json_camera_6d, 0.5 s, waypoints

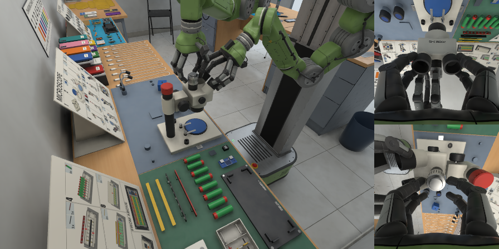R 11 -174 673, -1 68 73, -87 36 -34, 43, tips 19 -30 147, 18 29 147, -18 28 147, -18 -28 147. L 81 -167 697, -69 69 22, 42 63 -65, 75, tips 19 46 146, 18 -45 146, -18 -44 146, -18 45 146. Base. Camera 614, 0 -72 -70
{"right": {"position": [0.011, -0.174, 0.673], "rotation": [0.491, 0.643, -0.588, -0.871, 0.356, -0.339], "gripper": 0.043, "thumb": [0.019, -0.030, 0.147], "index": [0.018, 0.029, 0.147], "middle": [-0.018, 0.028, 0.147], "ring": [-0.018, -0.028, 0.147]}, "left": {"position": [0.081, -0.167, 0.697], "rotation": [0.589, 0.359, 0.724, 0.416, 0.634, -0.652], "gripper": 0.075, "thumb": [0.019, 0.046, 0.146], "index": [0.018, -0.045, 0.146], "middle": [-0.018, -0.044, 0.146], "ring": [-0.018, 0.045, 0.146]}, "base": [0.000, 0.000, 0.000]}

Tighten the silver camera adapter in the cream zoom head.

{"right": {"position": [0.002, -0.163, 0.660], "rotation": [0.997, -0.009, 0.077, 0.060, 0.710, -0.702], "gripper": 0.042, "thumb": [0.019, -0.030, 0.147], "index": [0.018, 0.029, 0.147], "middle": [-0.018, 0.029, 0.147], "ring": [-0.018, -0.029, 0.147]}, "left": {"position": [0.081, -0.167, 0.697], "rotation": [0.587, 0.360, 0.725, 0.417, 0.633, -0.652], "gripper": 0.060, "thumb": [0.017, 0.021, 0.142], "index": [0.026, -0.006, 0.137], "middle": [-0.010, -0.006, 0.136], "ring": [-0.010, 0.006, 0.136]}, "base": [0.000, 0.000, 0.000]}
